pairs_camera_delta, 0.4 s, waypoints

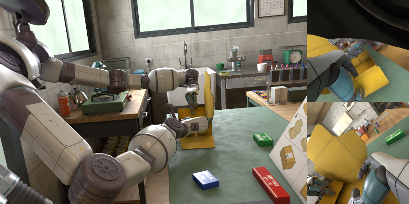R 195 95 1262, 7 3 100, 100 -3 -7, 19, tips 29 29 133, 29 82 134, 9 54 92. L 213 56 1464, 8 98 -17, 9 16 98, 17, tips 21 -32 153, 23 -85 154, 8 -55 92. Base. Camera 1280, -9 -97 -23

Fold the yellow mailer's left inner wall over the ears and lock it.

R: position x=+7 y=+20 z=+2 rotation rx=+0.9 ry=-0.2 rz=+2.4 grip=+2 thumb thumb_x=-4 thumb_y=+0 thumb_z=+0 index index_x=-3 index_y=+5 index_z=+1 middle middle_x=+0 middle_y=+0 middle_z=+0 | L: position x=+5 y=+19 z=+5 rotation rx=+2.7 ry=-0.7 rz=+0.0 grip=-3 thumb thumb_x=+0 thumb_y=-2 thumb_z=+0 index index_x=+0 index_y=+1 index_z=+0 middle middle_x=+0 middle_y=+1 middle_z=+2 | base forward=+0 left=+0 turn_left=+0.0
